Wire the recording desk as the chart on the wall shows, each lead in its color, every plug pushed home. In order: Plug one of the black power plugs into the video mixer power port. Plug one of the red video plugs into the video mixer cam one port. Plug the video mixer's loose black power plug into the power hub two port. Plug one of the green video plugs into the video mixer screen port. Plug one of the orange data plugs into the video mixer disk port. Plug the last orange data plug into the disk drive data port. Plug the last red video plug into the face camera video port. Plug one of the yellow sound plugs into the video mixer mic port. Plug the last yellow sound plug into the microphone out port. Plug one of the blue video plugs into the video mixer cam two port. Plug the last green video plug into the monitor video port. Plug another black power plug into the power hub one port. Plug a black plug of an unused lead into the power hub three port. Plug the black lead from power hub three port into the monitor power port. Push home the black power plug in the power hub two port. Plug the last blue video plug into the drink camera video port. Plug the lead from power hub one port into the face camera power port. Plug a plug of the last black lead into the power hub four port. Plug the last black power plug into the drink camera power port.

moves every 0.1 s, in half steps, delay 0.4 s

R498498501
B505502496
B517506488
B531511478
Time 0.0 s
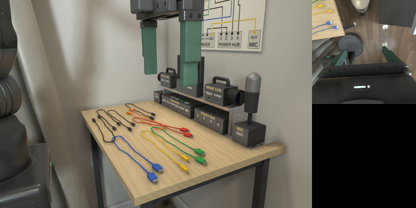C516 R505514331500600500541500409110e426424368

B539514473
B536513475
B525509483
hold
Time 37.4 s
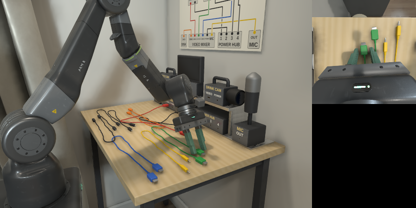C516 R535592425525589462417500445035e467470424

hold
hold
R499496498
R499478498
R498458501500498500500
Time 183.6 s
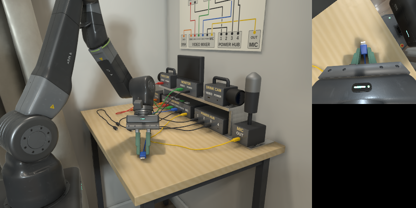C516 R487592422499589454400500502020e448461425

R526446523500466500500
R539456536500452500500
R546460545500442500500
R550458550500436500500
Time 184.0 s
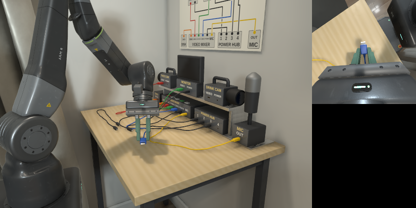C516 R488578423501589455400500498020e441456416

R551456549499434498500
R551460549500434497500
R551464549502434499500
R551470549500434500500
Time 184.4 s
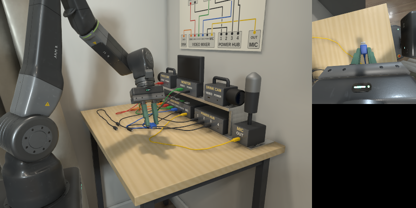C516 R497568431517589458408500461020e436454413

R551476549500436500500
R553484550502434499500
R551490549502434499500
R550494547500434500500
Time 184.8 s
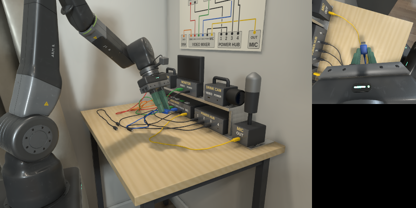C516 R508560443536589472438500421020e434453410

R551498549500434500500
R551498549502436499500
R549500546502438499500
R548500541500448500500
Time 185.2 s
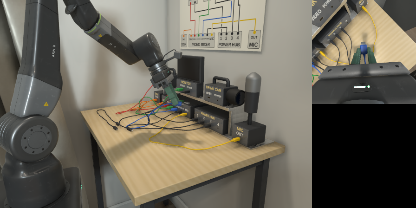C516 R520557454545589492484500401020e435453410

R548500538500460500500
R550502534500474500500
R551504529500488500500
R544504524500496500500
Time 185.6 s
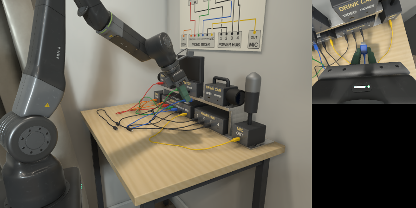C516 R531557464543589514530500405020e441455412

R535502515
R522500508
R508500504
R501498502
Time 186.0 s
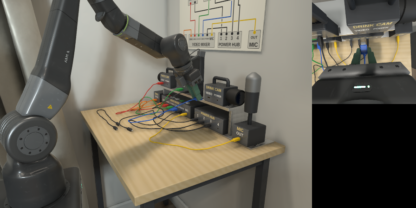C516 R542558472540589520545500411020e450459418

hold
hold
hold
hold
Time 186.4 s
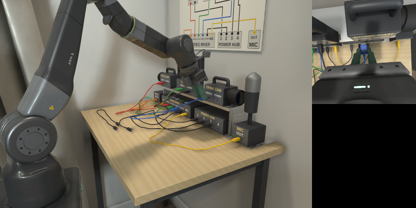C516 R546559474540589520545500411020e454461420

R502498499
R506498501
R510500503
R512500506
R516500508
R520502509
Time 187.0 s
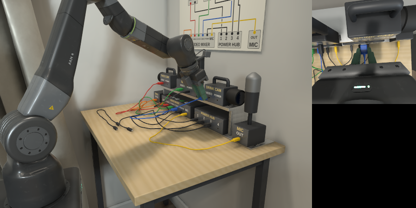C516 R547559474540589520545500411020e454462421

R524504511502500496500
R523506510503500495500
R523506510
R520506509
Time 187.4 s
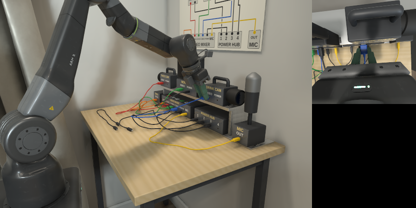C516 R549558475539590520545500411020e456463422

R511502504500500497500
R503500500500500500500
R500500500
R502500499
